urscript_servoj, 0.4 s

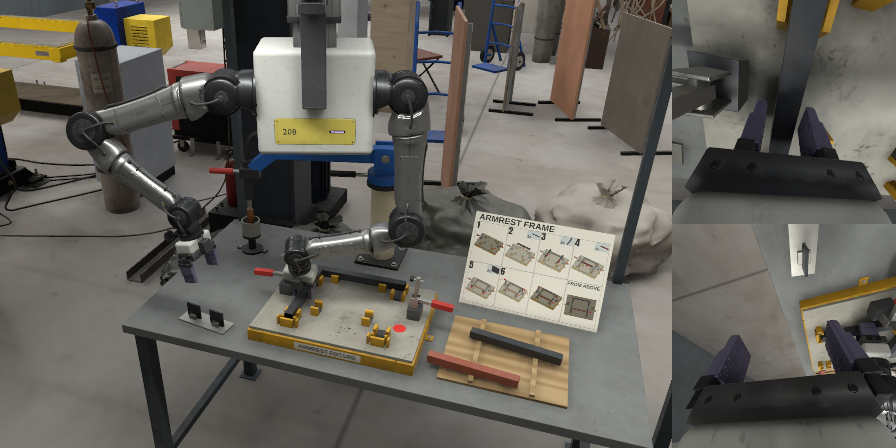R joints 0 79 -74 132 16 -44 11, 133 -322 238, 8 19 -98, -92 40 0, 94. L joints 4 8 -94 87 19 -84 72, 11 -44 86, -25 9 -97, 32 95 0, 41. Torso joints 641. Base. Camera 1615 62 1157, -89 0 -46, -1 100 0
servoj([-0.0082, 1.3741, -1.2893, 2.3066, 0.2766, -0.7605, 0.1974]) # right
rq_move(0) # right
servoj([0.0771, 0.1364, -1.6341, 1.5208, 0.3244, -1.4594, 1.2600]) # left
rq_move(144) # left
set_torso([0.641])
set_base([0.000, 0.000, 0.0000])

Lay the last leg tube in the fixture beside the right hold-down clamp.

servoj([0.0925, 0.1765, -1.6295, 1.6578, 0.3355, -1.5621, 1.2602]) # left
